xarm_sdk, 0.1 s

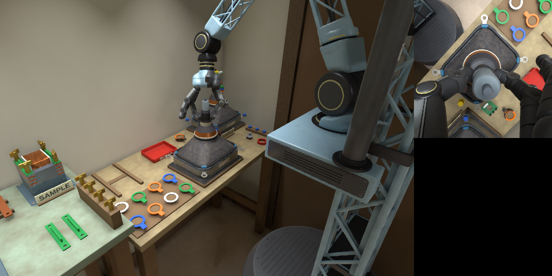R 503 177 225, -23 27 -94, 69 72 3, 31, tips 0 -27 174, 30 95 176, 0 27 177, -30 95 176. Camera -208 834 646, 64 -60 -48, -69 -73 -1
arm.set_servo_cartesian([502.6, 176.7, 224.8, 178.1, -20.7, 136.7])
arm.set_gripper_position(172)
arm.move_thumb(0.0, -27.3, 174.5)
arm.move_index(30.3, 95.0, 175.6)
arm.move_middle(0.0, 26.8, 177.0)
arm.move_ring(-30.3, 94.6, 176.3)

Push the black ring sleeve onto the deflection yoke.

arm.set_servo_cartesian([502.1, 177.3, 228.7, 178.6, -20.7, 136.5])
arm.set_gripper_position(88)
arm.move_thumb(0.0, -16.7, 171.7)
arm.move_index(30.3, 95.1, 175.5)
arm.move_middle(0.0, 8.0, 171.7)
arm.move_ring(-30.3, 94.5, 176.4)
